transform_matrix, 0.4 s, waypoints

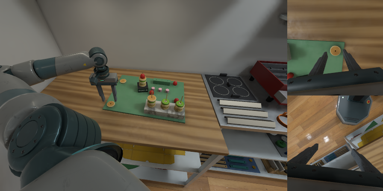R 463 -241 239, 0 0 -100, 0 100 0, 128. L 308 565 62, 0 -1 -100, -73 69 -1, 59. Base. Head 47 44. Camera 109 62 579, 49 53 -70, 73 -68 0
right matrix: -1.000 0.000 -0.002 0.463 0.000 1.000 -0.001 -0.241 0.002 -0.001 -1.000 0.239; gripper: 0.128
left matrix: -0.688 -0.726 0.001 0.308 -0.726 0.688 -0.007 0.565 0.005 -0.005 -1.000 0.062; gripper: 0.059
base: 0.000 0.000 0.000
head: 0.820 0.768

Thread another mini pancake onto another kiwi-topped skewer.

right matrix: -1.000 0.000 -0.001 0.463 0.000 1.000 0.000 -0.241 0.001 0.000 -1.000 0.238
left matrix: -0.687 -0.726 0.000 0.308 -0.726 0.687 -0.002 0.567 0.002 -0.001 -1.000 0.023
head: 0.819 0.768
